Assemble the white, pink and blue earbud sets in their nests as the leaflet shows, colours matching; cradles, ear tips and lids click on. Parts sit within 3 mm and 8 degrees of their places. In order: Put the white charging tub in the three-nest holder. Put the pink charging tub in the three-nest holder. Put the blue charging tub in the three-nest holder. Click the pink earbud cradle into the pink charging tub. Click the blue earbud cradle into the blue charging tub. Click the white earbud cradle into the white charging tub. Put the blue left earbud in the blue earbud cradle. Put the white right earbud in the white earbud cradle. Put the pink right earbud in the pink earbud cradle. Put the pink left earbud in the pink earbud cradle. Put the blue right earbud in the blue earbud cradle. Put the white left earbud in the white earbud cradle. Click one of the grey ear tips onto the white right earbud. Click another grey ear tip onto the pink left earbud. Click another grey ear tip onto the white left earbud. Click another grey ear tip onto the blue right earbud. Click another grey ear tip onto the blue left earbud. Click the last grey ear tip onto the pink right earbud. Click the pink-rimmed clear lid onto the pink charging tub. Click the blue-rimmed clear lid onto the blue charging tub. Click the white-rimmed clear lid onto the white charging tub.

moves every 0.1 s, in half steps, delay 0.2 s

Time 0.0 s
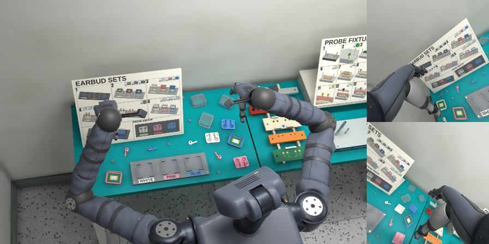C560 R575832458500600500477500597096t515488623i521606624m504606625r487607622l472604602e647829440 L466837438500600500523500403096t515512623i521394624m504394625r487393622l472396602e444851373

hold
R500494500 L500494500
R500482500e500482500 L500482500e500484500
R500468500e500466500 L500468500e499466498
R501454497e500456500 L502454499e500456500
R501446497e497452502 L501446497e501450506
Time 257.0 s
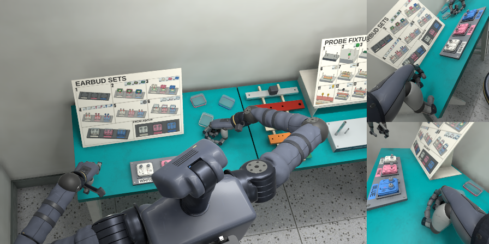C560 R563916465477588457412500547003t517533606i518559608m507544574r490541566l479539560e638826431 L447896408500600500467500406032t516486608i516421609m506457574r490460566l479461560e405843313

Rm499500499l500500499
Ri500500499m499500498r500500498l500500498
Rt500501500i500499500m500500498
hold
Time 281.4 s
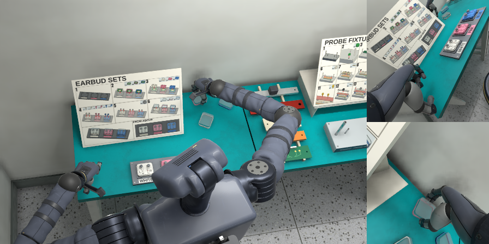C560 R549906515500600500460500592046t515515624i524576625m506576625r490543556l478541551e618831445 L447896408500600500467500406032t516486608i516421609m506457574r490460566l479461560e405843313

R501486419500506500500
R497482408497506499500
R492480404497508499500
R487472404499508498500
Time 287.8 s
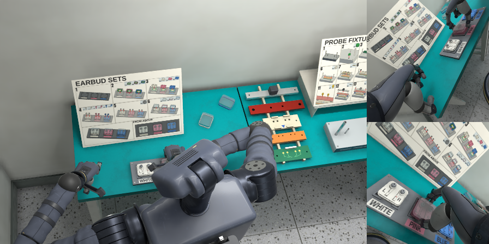C560 R519905433501600498481502598048t515514624i524576625m506576625r490543556l478541551e597853442 L447896408500600500467500406032t516486608i516421609m506457574r490460566l479461560e405843313

R500484500t500497500i500504500m500504500
R503478501t500493500i500507500m500508500r500499502l500499501
R518486499500496500500t500488500i500513500m500513500r500497503l501498505
R539496504500490500500t500491500r500498506l501498505
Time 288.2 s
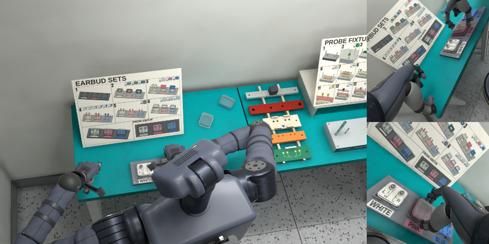C560 R519902433501600498481502598057t515509625i524581625m506581625r490543556l478541551e598853442 L447896408500600500467500406032t516486608i516421609m506457574r490460566l479461560e405843313

R564500512500484500500r500499504l501498504e585458496
R584500524500478500500t500499500l500500504e614438487
R592500538501476502500r500500502e629424473
R592500549501474502500l500500503
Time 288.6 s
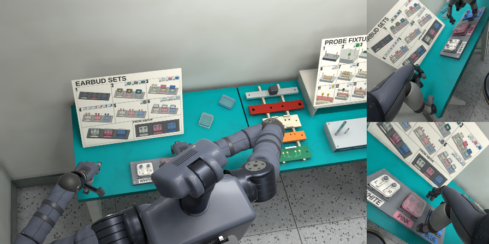C560 R532902436501600498469502595076t515501625i524592625m506592625r490541561l479539557e615844441 L447896408500600500467500406032t516486608i516421609m506457574r490460566l479461560e405843313

R584500560500474500500r500500502
R576500570500474500500r500500502
R569500578500474500500r500500502
R565500583498474501500r500500502
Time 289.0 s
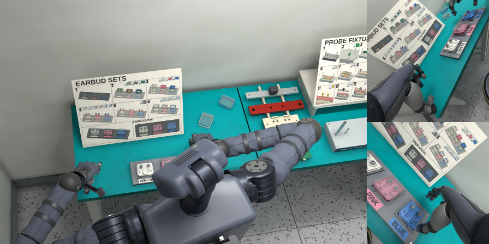C560 R550902449501600499451501587076t515501625i524592625m506592625r490540564l478539560e639827431 L447896408500600500467500406032t516486608i516421609m506457574r490460566l479461560e405843313

R559498589499474503500
R554498591501474502500
R548500594500474500500
R544500595500474500500
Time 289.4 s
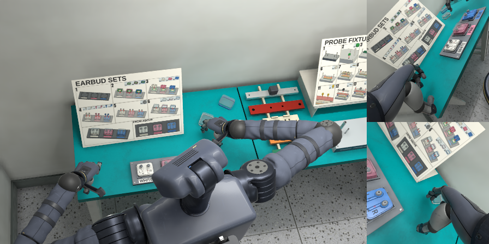C560 R562902465501600499437502578076t515501625i524592625m506592625r490540566l479539560e646819424 L447896408500600500467500406032t516486608i516421609m506457574r490460566l479461560e405843313

R537500591501476502500e483488523
R534500589501476502500
R531498588503476501500
R529500589502476499500
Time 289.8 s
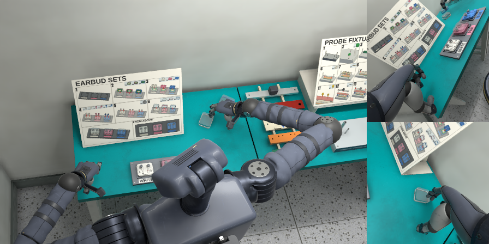C560 R573902488501600499422501563076t515501625i524592625m506592625r490540566l479539560e644815428 L447896408500600500467500406032t516486608i516421609m506457574r490460566l479461560e405843313

R528506587500476500500
R524512583501478502500
R518516568501482502500
R513512548500486500500
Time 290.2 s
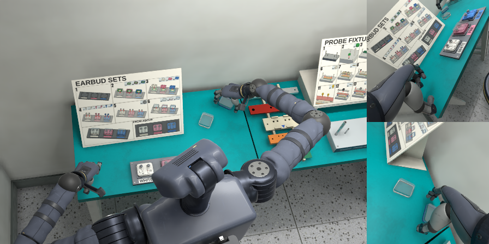C560 R579903508500600499413501548076t515501625i524592625m506592625r490540566l479539560e635821436 L447896408500600500467500406032t516486608i516421609m506457574r490460566l479461560e405843313

R508506527502492499500
hold
hold
hold
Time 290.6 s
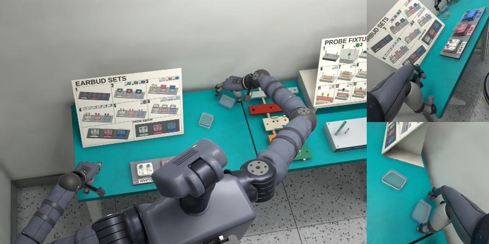C560 R581905514500600499409500542076t515501625i524592625m506592625r490540566l479539560e629825440 L447896408500600500467500406032t516486608i516421609m506457574r490460566l479461560e405843313

hold
hold
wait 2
R500508500500502500500
R498518501500504500500
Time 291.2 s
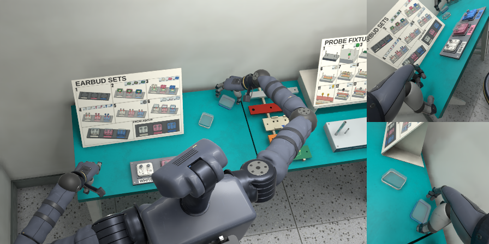C560 R581905514500600500409500543076t515501625i524592625m506592625r490540566l479539560e629825440 L447896408500600500467500406032t516486608i516421609m506457574r490460566l479461560e405843313

R497524499
R500522500
R502518499
R500510500
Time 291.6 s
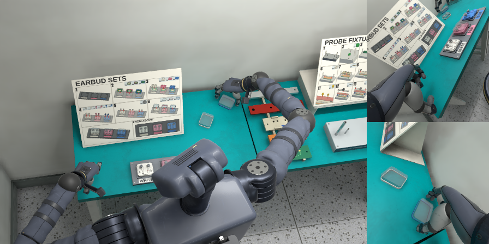C560 R580909514500600500410500544076t515501625i524592625m506592625r490540566l479539560e628826440 L447896408500600500467500406032t516486608i516421609m506457574r490460566l479461560e405843313

R500506500
hold
hold
hold
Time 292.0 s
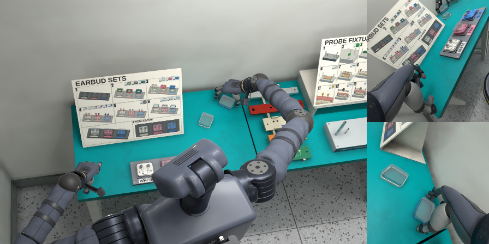C560 R580911515500600500410500544076t515501625i524592625m506592625r490540566l479539560e627828440 L447896408500600500467500406032t516486608i516421609m506457574r490460566l479461560e405843313

Rt500507500i500490500m500491500
Rt500511500i500487500m500488500
Rt500511500i500487500m500488500
Rt500510500i500495500m500495500
Rt500504500i500498500m500499500
Rt501516499i499493500m500494499r500500498l501501498
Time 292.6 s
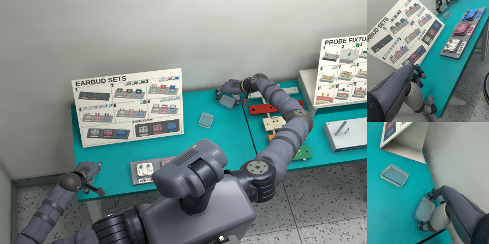C560 R580911515500600500410500544059t515508625i524582625m506582625r490540566l479539560e627828440 L447896408500600500467500406032t516486608i516421609m506457574r490460566l479461560e405843313

Rt502526496i499487498m500488497r500500497
Rt502529495i499485498m500486496l501500497
Rt502530495i499483498m500484497r500500497l500500497
Rr499500497
Rm499485497l500500498
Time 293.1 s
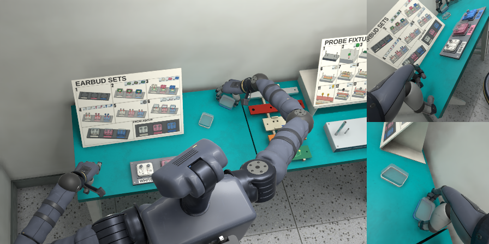C560 R581911515500600500410500544056t515510624i524581625m507581625r491540562l479539556e627828440 L447896408500600500467500406032t516486608i516421609m506457574r490460566l479461560e405843313

Rr500500497l501501498
R500498500
R500496500r500501497l500501498
R500490500
R499484498
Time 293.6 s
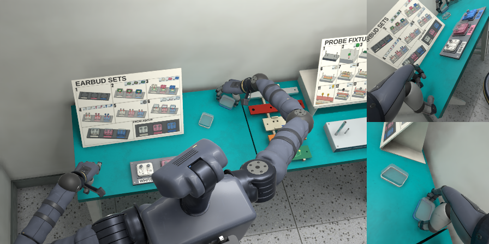C560 R580911515500600500410500544056t515509625i524580626m506581625r490540559l479540554e627828440 L447896408500600500467500406032t516486608i516421609m506457574r490460566l479461560e405843313

R499480498r500501499l500501498
R500480500
R501484502
Rr499501499
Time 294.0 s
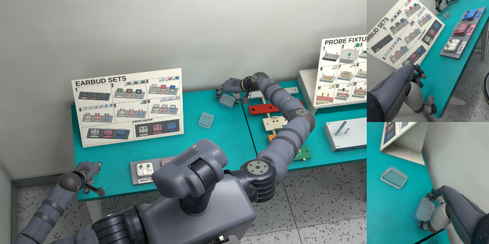C560 R580908514500600500410500544056t515509625i524580626m506581625r490541557l478541552e629827440 L447896408500600500467500406032t516486608i516421609m506457574r490460566l479461560e405843313

hold
hold
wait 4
R493496483500496500500
R484490463500492500500
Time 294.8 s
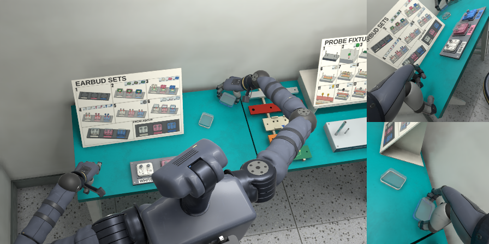C560 R580906515500600500410500544056t515509625i524580626m506581625r489543556l478542551e629826440 L447896408500600500467500406032t516486608i516421609m506457574r490460566l479461560e405843313

R474486441500486500500e530476481
R463482422500482500500e532474480
R456480410498480501500e531478478
R454480406498478501500e528482477
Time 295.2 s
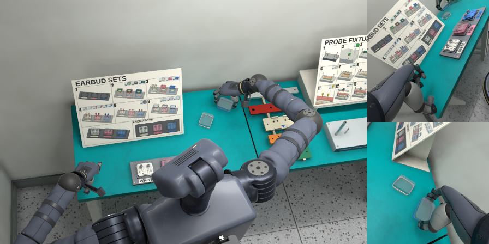C560 R575903502501600500406500535056t515509625i524580626m506581625r489543556l478542551e635821436 L447896408500600500467500406032t516486608i516421609m506457574r490460566l479461560e405843313

R454474406498476501500e527478478
R454466406497476499500
R454476406497478499500
R453492405498478501500
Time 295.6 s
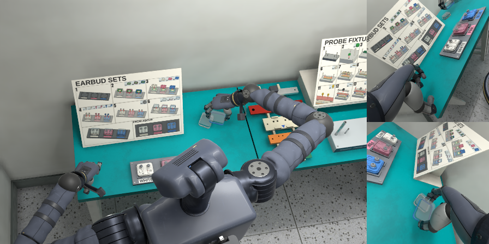C560 R564897482501600500402501518056t515509625i524580626m506581625r489543556l478542551e641817431 L447896408500600500467500406032t516486608i516421609m506457574r490460566l479461560e405843313

R454500406498478501500
R454500406498478501500
R454500406500476500500
R454500406499476498500
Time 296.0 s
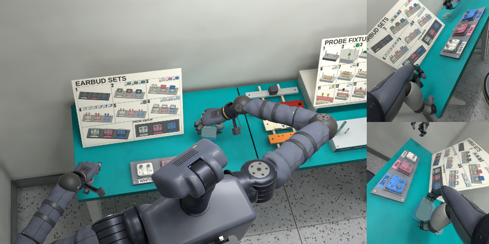C560 R554896461501600499400501502056t515509625i524580626m506581625r489543556l478542551e642817430 L447896408500600500467500406032t516486608i516421609m506457574r490460566l479461560e405843313

R458502413497480499500
R465506426498484501500
R474508446498486501500e484504516
R482510464498490501500
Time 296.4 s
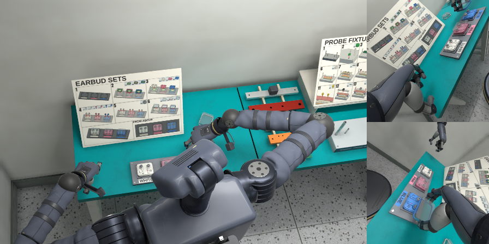C560 R546897444501600499401501488056t515509625i524580626m506581625r489543556l478542551e640818431 L447896408500600500467500406032t516486608i516421609m506457574r490460566l479461560e405843313

R490506483
hold
hold
hold
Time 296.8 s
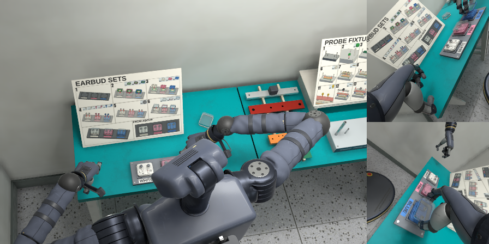C560 R543898437501600498402501482056t515509625i524580626m506581625r489543556l478542551e638819434 L447896408500600500467500406032t516486608i516421609m506457574r490460566l479461560e405843313

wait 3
R500514500
R500526500
R500526500
R502518499
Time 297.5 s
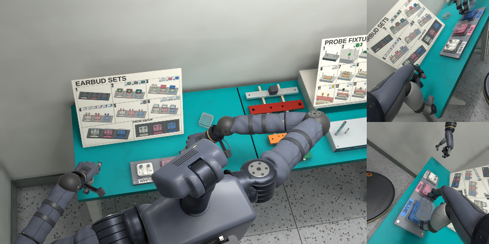C560 R543899437501600498402501482056t515509625i524580626m506581625r489543556l478542551e637820434 L447896408500600500467500406032t516486608i516421609m506457574r490460566l479461560e405843313

R500512500
R500508500
R500506500
R500506500
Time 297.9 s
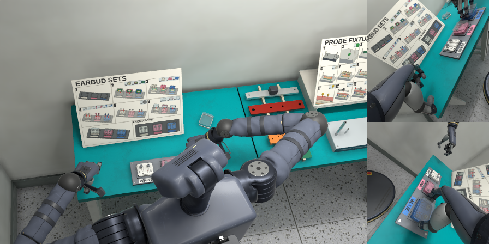C560 R543904438501600498402501482056t515509625i524580626m506581625r489543556l478542551e636822435 L447896408500600500467500406032t516486608i516421609m506457574r490460566l479461560e405843313

R500508500
R502510499
R502512499
R502516499
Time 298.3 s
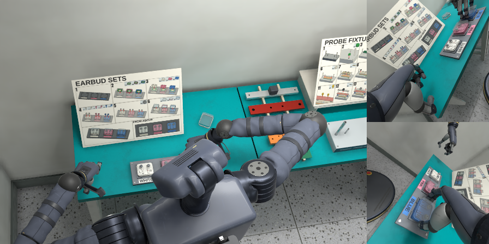C560 R543905438501600498402500482056t515509625i524580626m506580625r489543556l478542551e636822435 L447896408500600500467500406032t516486608i516421609m506457574r490460566l479461560e405843313

R502518499
R503520501
hold
R503518501
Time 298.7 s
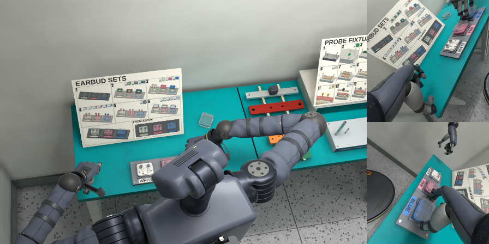C560 R543905437500600499402500482056t515508624i524579625m506580625r489543556l478542551e636822435 L447896408500600500467500406032t516486608i516421609m506457574r490460566l479461560e405843313

R503512501
R503504501
R503498501
R503492501
